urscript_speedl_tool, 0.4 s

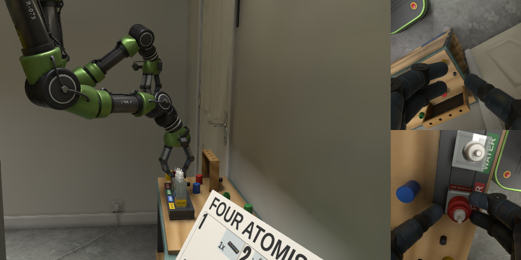R -53 337 1175, 1 100 0, -92 1 -40, 27, tips 0 -23 145, 12 22 147, -12 22 146. L -166 110 1420, 0 100 0, 44 0 90, 17, tips 0 18 145, 12 -17 147, -12 -16 146. Base. Camera 1251, 0 16 99, 100 -3 0

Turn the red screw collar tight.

speedl(in_tool([0.000, 0.000, 0.000, 0.00, 0.00, 0.00]), a=5) # right
rq_move(225) # right
set_thumb([0.000, 0.018, 0.000]) # right
set_index([0.000, -0.017, 0.000]) # right
set_middle([0.000, -0.013, 0.000]) # right
speedl(in_tool([0.000, 0.000, 0.000, 0.00, 0.00, 0.00]), a=5) # left
rq_move(220) # left
set_thumb([0.000, 0.000, 0.000]) # left
set_index([0.000, 0.000, 0.000]) # left
set_middle([0.000, 0.000, 0.000]) # left
set_base([0.000, 0.000, 0.000])
